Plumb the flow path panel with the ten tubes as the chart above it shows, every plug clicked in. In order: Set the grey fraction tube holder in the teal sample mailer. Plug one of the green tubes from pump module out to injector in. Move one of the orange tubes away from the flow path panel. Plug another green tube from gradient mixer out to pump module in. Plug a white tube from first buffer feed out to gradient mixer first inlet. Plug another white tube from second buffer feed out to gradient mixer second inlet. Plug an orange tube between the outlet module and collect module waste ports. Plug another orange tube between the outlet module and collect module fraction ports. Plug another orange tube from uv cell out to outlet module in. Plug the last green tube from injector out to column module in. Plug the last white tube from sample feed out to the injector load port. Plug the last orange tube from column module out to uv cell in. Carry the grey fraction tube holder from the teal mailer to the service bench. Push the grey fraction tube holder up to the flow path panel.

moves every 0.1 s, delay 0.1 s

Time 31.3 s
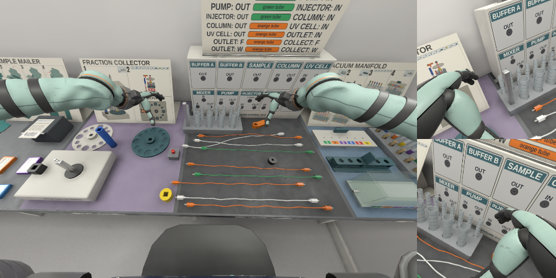C552 R546587347453588501501500600081t512469589i518610589m503611591e621548272 L454586348547588500499500400081t513531589i518390590m503389591e379532275 E500546

hold
hold
hold
hold
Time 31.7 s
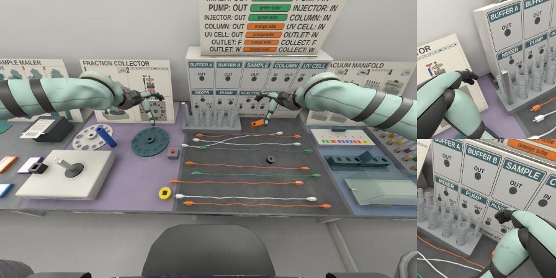C552 R546588348453588500501500600081t512469589i518610589m503611591e621549273 L454587348547588499499500400081t513531589i518390590m503389591e379532275 E500546

hold
hold
R501499499t500500501i500500501m500499501 L501499499i500502501m500501500
R501503501t500504504i500495504m500495504 L500504502t499496504i500506505m500505504
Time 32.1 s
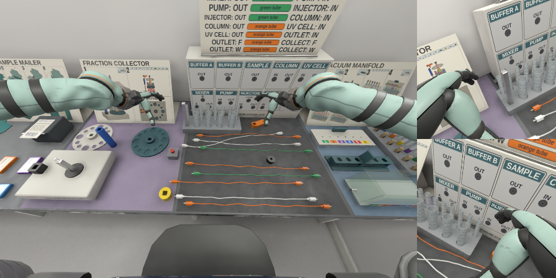C552 R546587348453588501501500600081t512469589i518610590m503611591e620549273 L454586349547588499499500400081t513531589i518390590m503390591e379532276 E500546

R502509504m500495504 L501509505
R504518507t500504503i500494504m500495504 L503518509t500496503i500505504m500505504
R506526511500501500500t500503502i500496504m500495504 L504526514500501500500t500497502i500505503m500505504
R505532518i500497503m500496503 L506532521i500503502
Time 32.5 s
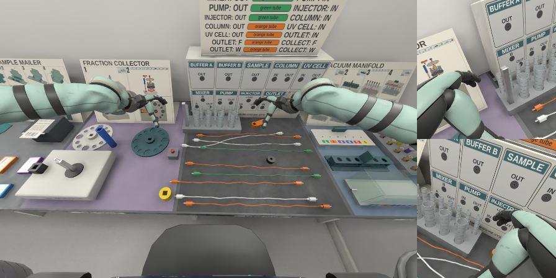C552 R548595352453588501502500600081t512473593i518604595m503605596e620553274 L455595353547588499498500400081t513527593i517397596m503396596e381537281 E500546

R502534525t500502502i500497502 L508534527501501500500t500498502
R498531532t500502502 L510532532t500497502
R493527535501501500500t500502502 L512527535t500499501i500503502m500502501
R489524533t500504502i500495502m500497501 L512524534t500491505i500508504m500505502
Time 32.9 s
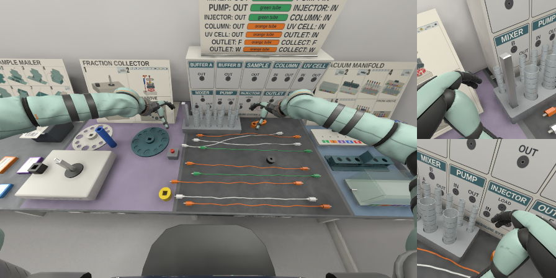C552 R546611367453588501502500600081t512476596i518601597m503602598e612563282 L460611368547588498497500400081t513523596i517400598m503399598e391547291 E500546

R488522528t501500500i501500500m500499500 L512523530t500499500i500501500m500501500
R489520518t500504502i500498501m500498501 L512521519i500497498m500498499e526516517
R489518508t500499500i500503499m500501500 L512519509t500503498m500497499
R489516502 L511517502
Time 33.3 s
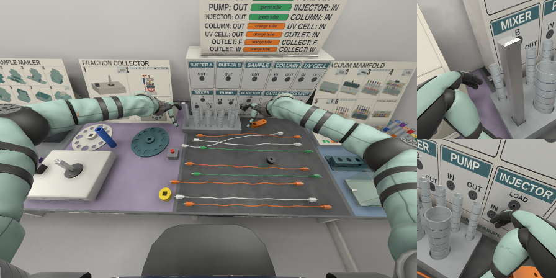C552 R542620374453588501502500600081t513479597i518599597m503600598e603570288 L465619376547588498497500400081t513522596i517400597m503399598e401554298 E500546

R490515499t500499499 L510516499
R490516499 L509516499
R491516499 L509516499
R492512499 L508513499
